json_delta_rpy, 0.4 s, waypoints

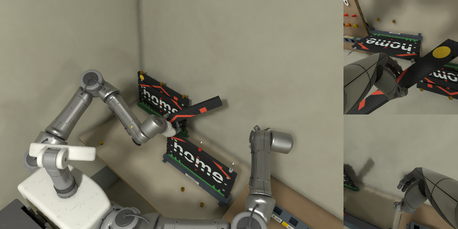R 716 -446 431, 6 45 -89, 99 -14 0, 39, tips 14 23 134, 25 79 135, 7 79 135, -11 43 71. L 621 -41 409, 90 40 -17, -8 53 84, 40, tips 14 -22 134, 24 -78 135, 6 -79 135, -11 -79 132. Base. Camera -131 -519 1270, 62 39 -68, 56 -83 4

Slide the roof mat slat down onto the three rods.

{"right": {"position": {"x": -0.5, "y": 0.0, "z": 0.5}, "thumb": {"thumb_x": -0.4, "thumb_y": 0.1, "thumb_z": 0.2}, "index": {"index_x": 0.1, "index_y": 0.2, "index_z": 0.0}, "middle": {"middle_x": 0.0, "middle_y": 0.8, "middle_z": -0.1}, "ring": {"ring_x": 0.0, "ring_y": 0.0, "ring_z": 0.7}}, "left": {"position": {"x": -2.6, "y": -64.3, "z": 40.0}, "rotation": {"roll": 15.6, "pitch": -0.4, "yaw": -16.1}, "grip": 0.25, "thumb": {"thumb_x": 2.0, "thumb_y": -36.0, "thumb_z": -12.0}, "index": {"index_x": -1.0, "index_y": 20.0, "index_z": -5.0}, "middle": {"middle_x": 0.2, "middle_y": 11.2, "middle_z": -4.2}, "ring": {"ring_x": 0.2, "ring_y": 5.8, "ring_z": -1.2}}, "base": {"forward": 0.0, "left": 0.1, "turn_left": 0.0}}
